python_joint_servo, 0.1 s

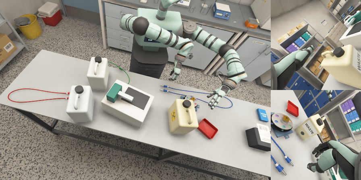R joints 129 22 -94 92 122 -108 134, 457 70 171, -3 -22 -98, 99 -17 0, 28, tips 13 19 105, 20 60 105, 5 60 105. L joints 79 67 -51 76 123 -50 -10, 667 235 227, 33 -32 -89, -67 59 -46, 25, tips 47 -87 62, 23 -121 81, 4 -129 86. Torso joints 236. Base. Camera 989 -255 853, -52 11 -85, 3 99 11
right.servo_j([2.257, 0.382, -1.640, 1.609, 2.122, -1.881, 2.344])
right.gripper.move(0.028)
right.move_thumb(0.013, 0.019, 0.105)
right.move_index(0.020, 0.060, 0.105)
right.move_middle(0.005, 0.060, 0.105)
left.servo_j([1.384, 1.164, -0.892, 1.326, 2.144, -0.865, -0.172])
left.gripper.move(0.025)
left.move_thumb(0.047, -0.087, 0.062)
left.move_index(0.023, -0.121, 0.081)
left.move_middle(0.004, -0.129, 0.086)
torso.move(0.236)
base.move(0.000, 0.000, 0.000)

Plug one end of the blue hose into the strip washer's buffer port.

right.servo_j([2.255, 0.399, -1.639, 1.628, 2.117, -1.877, 2.347])
right.move_thumb(0.013, 0.019, 0.104)
left.servo_j([1.394, 1.160, -0.901, 1.332, 2.130, -0.861, -0.156])
left.move_thumb(0.046, -0.087, 0.062)
left.move_middle(0.003, -0.129, 0.085)
base.move(0.001, 0.027, 0.001)
